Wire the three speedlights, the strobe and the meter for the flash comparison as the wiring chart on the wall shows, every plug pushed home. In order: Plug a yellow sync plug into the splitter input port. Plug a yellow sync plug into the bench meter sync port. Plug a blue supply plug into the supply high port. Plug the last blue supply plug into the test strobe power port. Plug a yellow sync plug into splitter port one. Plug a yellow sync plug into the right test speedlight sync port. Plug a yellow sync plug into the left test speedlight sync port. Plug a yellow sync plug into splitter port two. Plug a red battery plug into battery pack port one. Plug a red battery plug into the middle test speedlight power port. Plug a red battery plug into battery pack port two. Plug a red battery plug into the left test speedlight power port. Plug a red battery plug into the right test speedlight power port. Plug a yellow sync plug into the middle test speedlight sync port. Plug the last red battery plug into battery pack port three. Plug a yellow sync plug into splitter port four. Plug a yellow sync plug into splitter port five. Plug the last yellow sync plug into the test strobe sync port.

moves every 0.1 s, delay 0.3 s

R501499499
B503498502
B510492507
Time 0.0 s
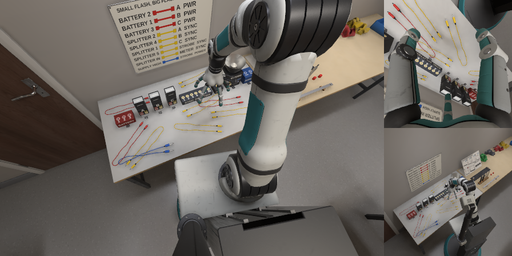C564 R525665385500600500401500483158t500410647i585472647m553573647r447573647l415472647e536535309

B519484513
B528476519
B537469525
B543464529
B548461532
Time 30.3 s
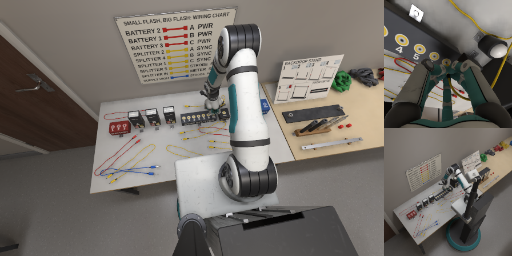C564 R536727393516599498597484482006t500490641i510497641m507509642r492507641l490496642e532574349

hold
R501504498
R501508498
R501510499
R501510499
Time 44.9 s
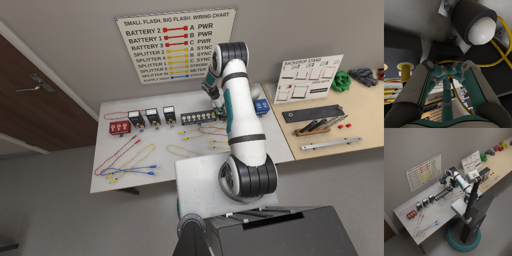C564 R555732398549586483580449469007t500492640i509498640m509509642r490509642l491498641e531591357

R502496499
R502496499
hold
R501496499
hold
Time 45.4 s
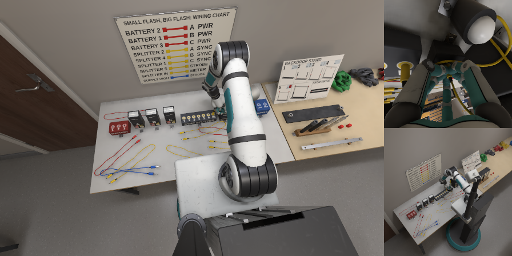C564 R555731397548586483580449469007t500491641i509497641m509508642r490508642l491496641e531590355

R501497500
R501500500
R501504499
Rt500511492i480507485m484483483r516483483l520508484
Rt500497501i498501499m495498497r505498497l502501498
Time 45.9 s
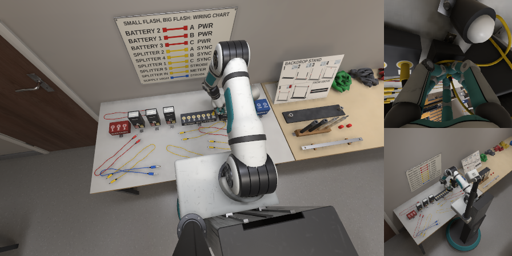C564 R555731396548586483580449469007t500491641i509497641m509508642r490508642l491496641e531589355

Rt500487506i512496506m504509504r497510504l488497505
Rt500485506i515495506m505511504r496511504l486496506
Rt500486505i515495505m505511504r496512504l485496506
R501502499t500486505i506498502m503505502r497505502l494498502
Rt500485505
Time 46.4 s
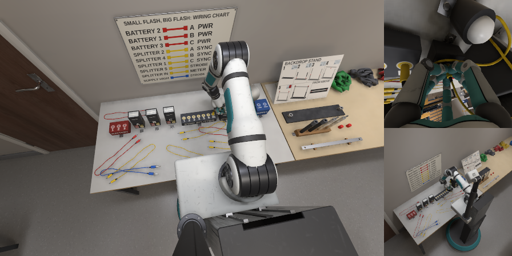C564 R555731397548586483580449469013t500486643i511496642m510511643r489511643l488496642e531590356

Rt500485506m500499500r500499500
Rt500484507i499500500
R500502499t500483507
Rt500481507
R500502499t500480507l501500500
R500501499t500480507
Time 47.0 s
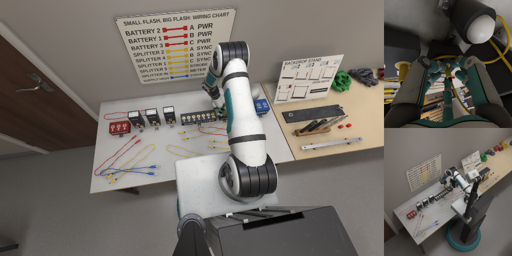C564 R555731397548586483580449469029t500482643i523492647m515519647r486520647l477493647e531590356

Rt500479507
R499501499t500479507
R499500499
R499498499t500480507
R499495499t500481506
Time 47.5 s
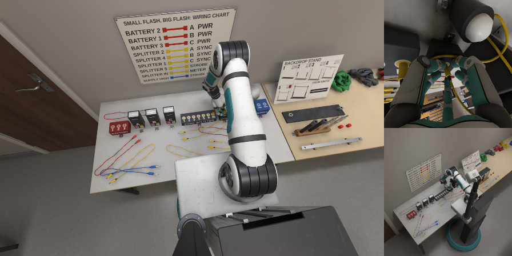C564 R555731397548586483580449469030t500479645i523492647m515519647r486520647l477493647e531590356

R500491499
R500488498t500486503i501500500m500501500r499501500l498500500
R500485498t500490501i504499500m502503500r498503500l496499500
R500483498t500498499
R501488498t500510497m502503500
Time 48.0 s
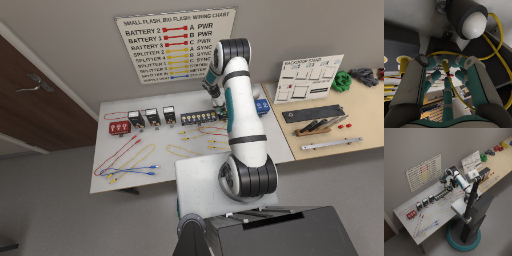C564 R555728397548586483580449469039t500466650i523492647m515519647r486520647l477493647e531587354

R501495499t500514496m501503500
hold
Rt500506498m501502500
hold
hold
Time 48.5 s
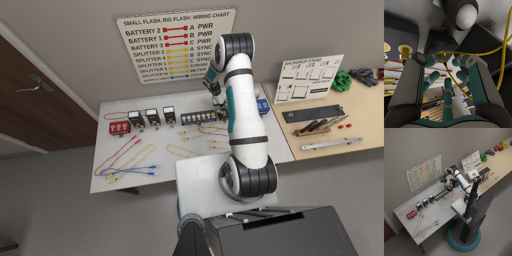C564 R555722397548586483580449469043t500466649i526491647m516522647r484522647l474492647e531582353

R497487501
R492475501500499501500
R485471496497493503500
R478475488493487504500t500502500i498501500m499499500r501498500l502500500
R472484482490481506500t500505500i496501500m497496500r502497500l504501500
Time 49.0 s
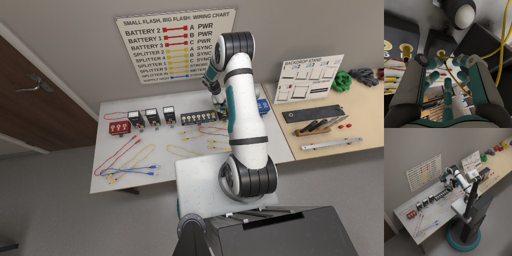C564 R554718397548586483580449469041t500472647i527491647m517524647r484522647l474492647e531581352

R469493477488476507500t500504500
R468499473487474508500t500501499i498501499m499499499l501501499
R467501472487474508500t500504498i493502497m497495497r504494497l506502497
R467502471487474507500t500501500i499500500m499498500r501499500l501500500
R468503471487473507500t500500501
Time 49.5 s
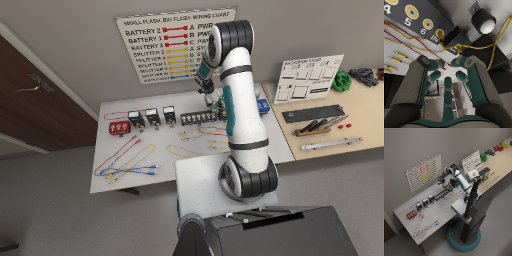C564 R542710391545588484589454499034t500476647i524492647m515521647r485520647l476492647e525570345

R468503471488473507500
R468503472488473507500
R468504471488473506500
R468504472489473506500
R469505471489473506500
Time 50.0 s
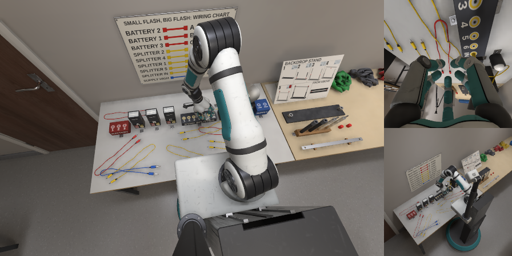C564 R522712374542590486578473556030t500477647i522493647m514519646r487518647l478493646e515565339

R469505472489473506500
R469505471489472506500
R468505472490472506500
R469506472491472506500
R470506472491472505500
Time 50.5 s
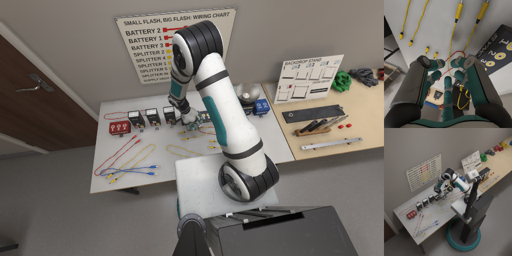C564 R506714361540591487545492589030t500477647i522493647m514519646r487518647l478493646e504564333

R470506471491472505500
R469507471491472505500
R470507472491471505500
R470507472491471505500
R470508471492472505500
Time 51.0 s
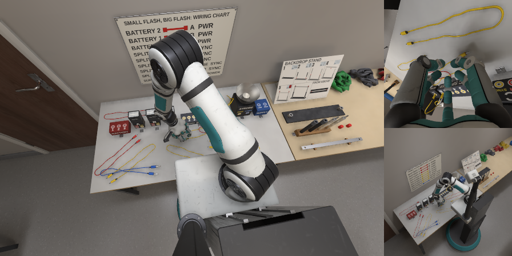C564 R487718345536593492489513599030t500477647i522493647m514519646r487518647l478493646e492564324

R469508472493472505500
R469508472493471505500
R469508472493471505500
R470509471493471505500
R470510471493471505500
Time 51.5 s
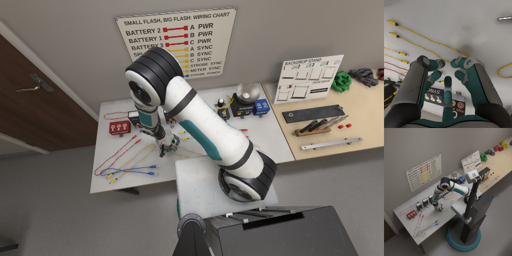C564 R470723330532595497439523576030t500477647i522493647m514519646r487518647l478493646e481567314

R469511471493471506500
R469512472494471506500
R470513473494471505500
R472513474495472505500
R479511480496479504500
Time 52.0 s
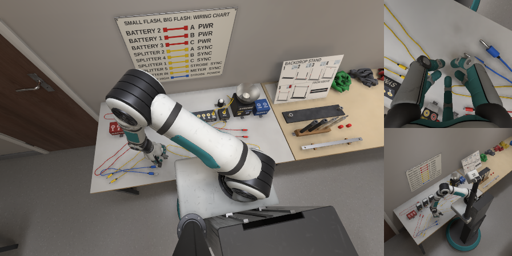C564 R455728316525597500409523534030t500477647i522493647m514519646r487518647l478493646e471571302

R488508488497486503500
R495504495
R499500498500498501500
hold
hold
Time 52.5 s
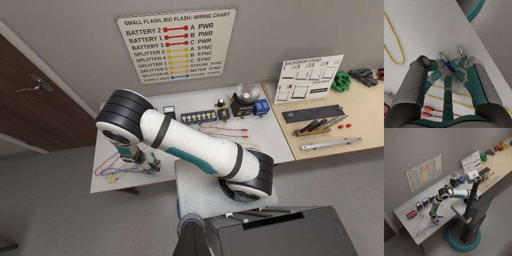C564 R442734305518598502402518491030t500477647i522493647m514519646r487518647l478493646e465577294

hold
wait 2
R501507500
R500514501499500501500
R501515501
R501510500
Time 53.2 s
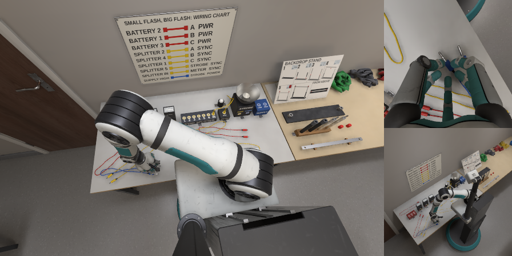C564 R441735305517599502402517489030t500477647i522493647m514519646r487518647l478493646e465577294

R503507500
R505504500
R509503500
R510502500t500502500i498501500r501498500l501501500
R510502500r501499499l502501500
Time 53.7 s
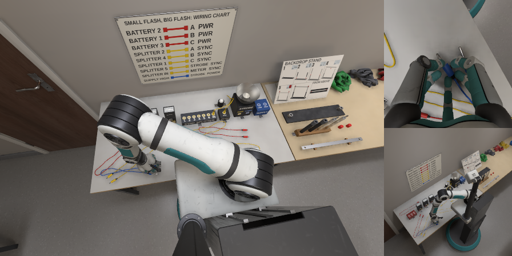C564 R442741305516599501402516489030t500477647i522493647m514519646r487518647l478493646e463582295

R508501500501501499500t500501500i497501499m497497499r503497499l503501499
R504500500501500492500
R500499500501500484500r502497499
R498499499502500480500
R498498499503500478500m497499499r502499499
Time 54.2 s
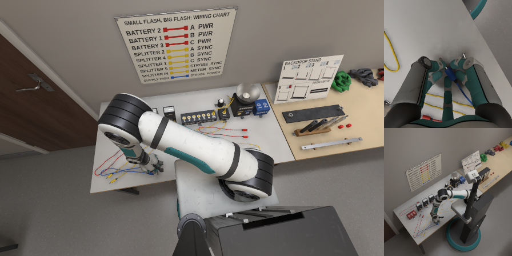C564 R445742305518598502402518490029t500479646i520493646m515519647r486518647l480494646e463582296

R498498499503500476500
R497498499503500476500
R496498499503500477500
R497497499502500479500
R499498499501500487500
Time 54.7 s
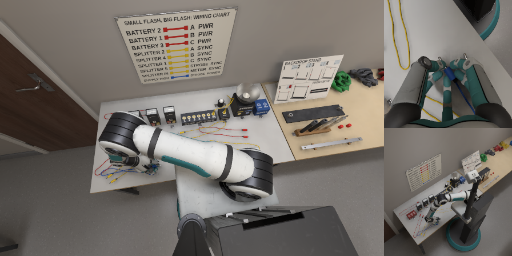C564 R444741305554584505416554491027t500479646i519494646m514517646r486516646l481494646e458595292

hold
hold
hold
hold
hold
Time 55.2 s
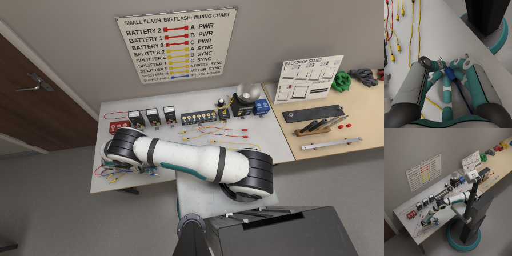C564 R444740305572569507431572493027t500479646i519494646m514517646r486516646l481494646e455612289

R500500500
hold
hold
hold
Rt500506496i491503495m492492494r508492494l509503495
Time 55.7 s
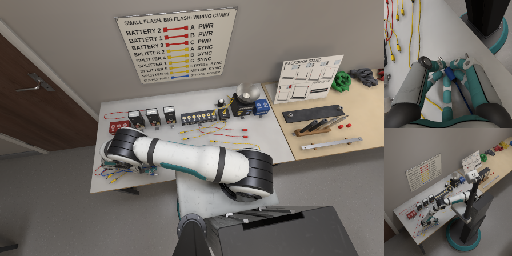C564 R443740305572569507431572493027t500479646i519494646m514517646r486516646l481494646e455612289

Rt500516490i478508485m484481484r516481484l522507485
Rt500525483i468511473m477472472r523472472l532511474
Rt500524482i472509475m476474472r524474471l528509476
Rt500520486i471507476m476478475r524478474l528507477
Rt500513490i475508479m477479475r523478474l524508479
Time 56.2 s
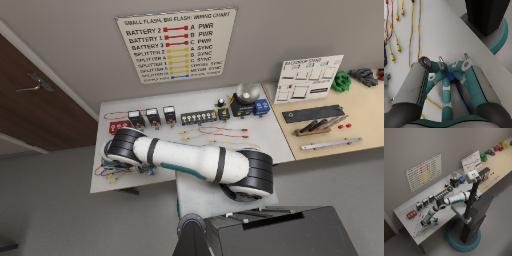C564 R443740305572569507431572493019t500483644i512496642m513512644r487511644l488496641e455612289

R501496500
R501489500
R501483500
R502481499
R502485499
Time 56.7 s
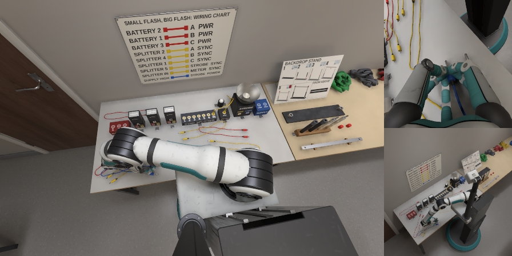C564 R443739305572569507431572493009t500492639i509498640m513508642r487507642l491497639e455612289

R501492500t500509493i480506484m480483481r521482480l520506484
Rt500504497i487505491m485488488r516488487l512505491
Rt500498501i495502497m490494494r511494494l505503497
Rt500493503i503500502m495501499r506501499l496500502
R501499499t500489505i511498505m500507502r501507502l489498505
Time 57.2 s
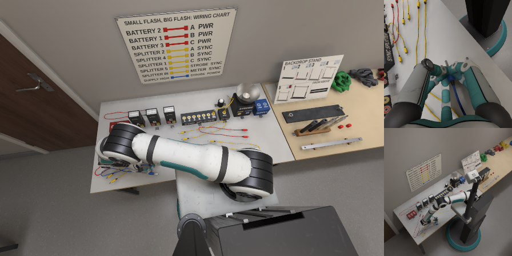C564 R443732305572569507431572493009t500492639i509497640m513508642r487507642l491497639e456605289

R499493499499498500500t500492504i509499505m499506502r502506502l490499505
R495482499497494501500t500500501i500502500m494498498r506498498l500502501
R490468500495489502500t500515492i480507486m484483486r516482485l520507487
R484454500493484504500t500525483i467510472m476472472r523472471l533510472
R480447499492481504500t500521485m477475473r523475472
